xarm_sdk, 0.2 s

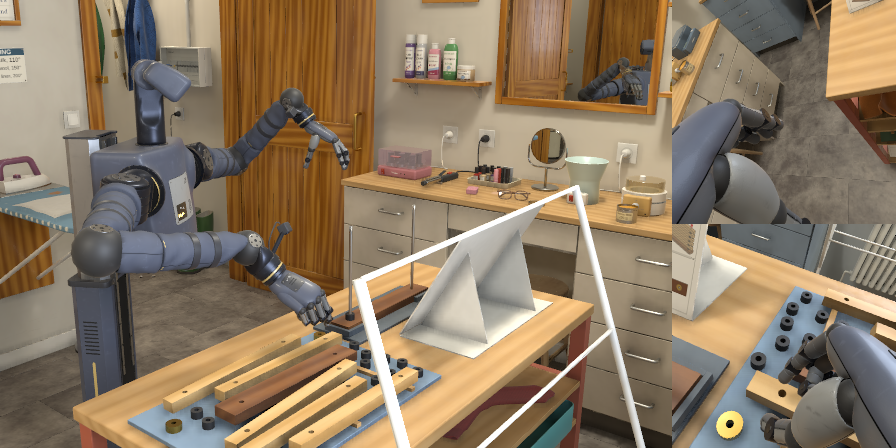R 515 -282 79, 21 40 -90, 89 -45 1, 19, tips 15 23 124, 15 70 125, 7 44 74, -10 40 66, -22 39 60. L 418 446 278, 0 0 -100, -100 0 0, 96, tips 15 12 123, 21 -106 124, 4 -106 125, -13 -107 122, -28 -104 102. Base. Camera 760 -1720 687, -14 96 -26, 99 14 0
right.set_servo_cartesian([514.7, -281.6, 78.8, 179.6, -26.4, 63.5])
right.set_gripper_position(170)
right.move_thumb(14.9, 22.9, 124.2)
right.move_index(15.0, 70.5, 125.1)
right.move_middle(6.7, 43.6, 74.4)
right.move_ring(-9.7, 40.0, 65.9)
right.move_little(-21.5, 39.0, 59.5)
left.set_servo_cartesian([417.8, 445.9, 277.9, 180.0, -0.1, -90.0])
left.set_gripper_position(850)
left.move_thumb(15.1, 12.0, 123.1)
left.move_index(21.1, -105.6, 124.2)
left.move_middle(4.0, -106.2, 125.3)
left.move_ring(-12.6, -106.9, 121.5)
left.move_little(-28.2, -104.4, 102.2)
base.move(0.0, 0.0, 0.0)

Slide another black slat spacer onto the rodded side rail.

right.set_servo_cartesian([484.4, -337.5, 82.0, 179.9, -26.2, 51.3])
right.set_gripper_position(173)
right.move_thumb(15.0, 22.6, 124.2)
right.move_index(15.2, 70.2, 125.1)
right.move_middle(6.6, 43.7, 74.6)
right.move_ring(-9.8, 39.9, 65.9)
right.move_little(-21.4, 39.1, 59.6)
left.set_servo_cartesian([417.5, 445.7, 278.1, 180.0, 0.0, -90.0])
base.move(0.1, 0.0, 0.0)
